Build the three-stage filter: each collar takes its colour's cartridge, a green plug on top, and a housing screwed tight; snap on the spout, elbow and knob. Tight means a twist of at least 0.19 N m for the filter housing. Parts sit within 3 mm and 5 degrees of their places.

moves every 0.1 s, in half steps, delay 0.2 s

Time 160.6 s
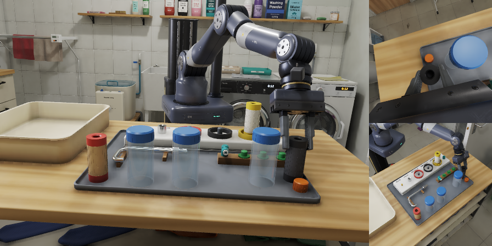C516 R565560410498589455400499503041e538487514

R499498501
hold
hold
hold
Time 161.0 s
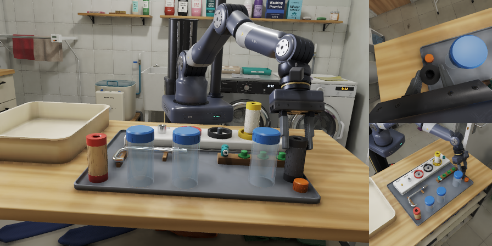C516 R565560410498589454400500503041e538487514

hold
R496460504
R493422510
R480404528
R467416548
R450440568
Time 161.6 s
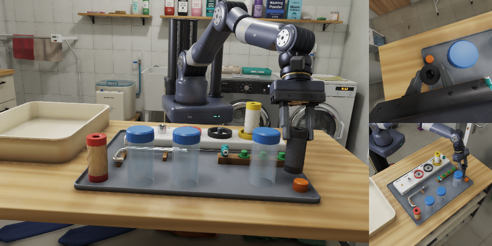C516 R564549411498589454400500503041e536480518

R441470583
R436492588
R436502591
R434508593
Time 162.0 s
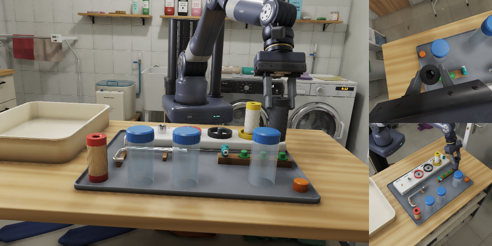C516 R553539426499589454400500503041e528461532

R436508591
R436508591501502501500
R437506590
R446506578
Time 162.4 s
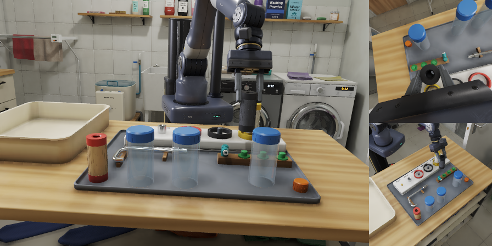C516 R541540443499589454400500503041e522452544

R455506563
R476502536
hold
hold
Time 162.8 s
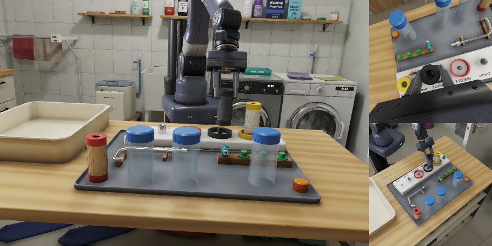C516 R528542461498589454400500504041e516444558

R500500500
R499500501
R499510501
R500522500500498500500
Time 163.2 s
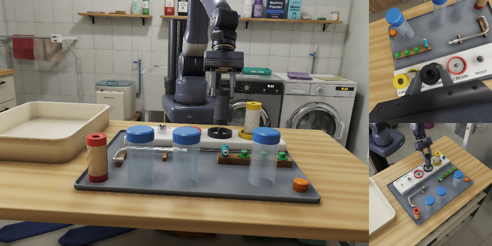C516 R528542461498589455400499504041e516444558

R500528500
R499530501
R499530501
R500526500
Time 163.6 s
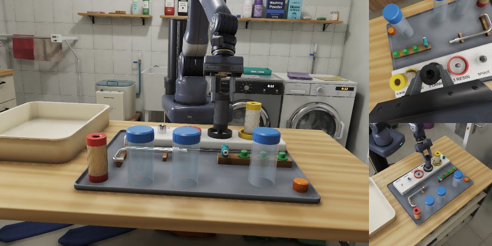C516 R528547461498589455400499503041e516446555

R499516501
R499504501
hold
hold
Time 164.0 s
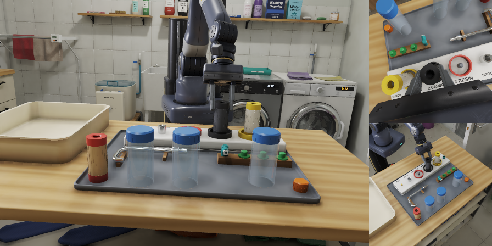C516 R528551461498589454400499503041e517446553

R499504501501500501512
hold
hold
hold
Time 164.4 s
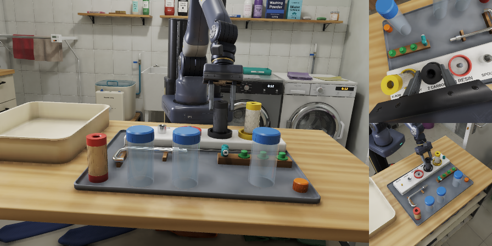C516 R528552461497589455400498503053e517447552

hold
hold
hold
R499460501
R496422499
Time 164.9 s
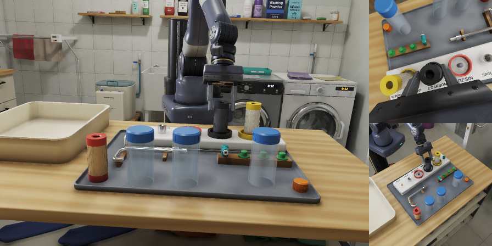C516 R528552461497589455400498503053e517447552

R483406489499504499500
R466414475500508500500
R442442457499512501500
R422478443497514500503
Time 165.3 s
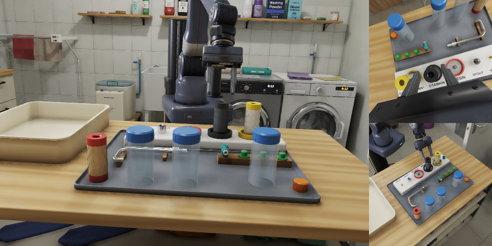C516 R526536459497589454400499505053e515444558

R412506436497516500500
R409516433497518503500
R410518432494518503500
R413516434494518503500
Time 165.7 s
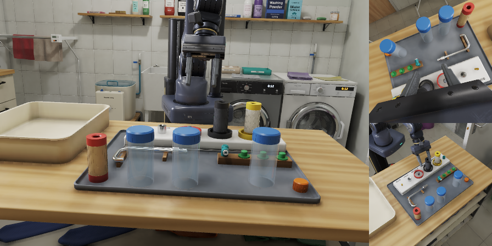C516 R507533444490588454402498517056e511448549

R410516434496518501500
R412518436496518501503
R412518436493518501500
R412518436493518501500
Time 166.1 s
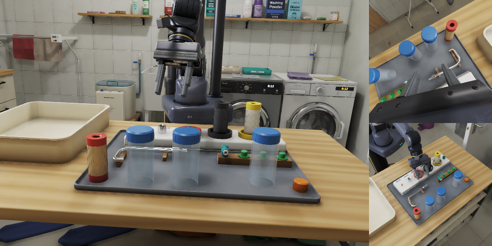C516 R488537429483587453405498530058e505456536

R412516436494516503500
R415516436494516503500
R415516436492516503500
R417518439492516503500
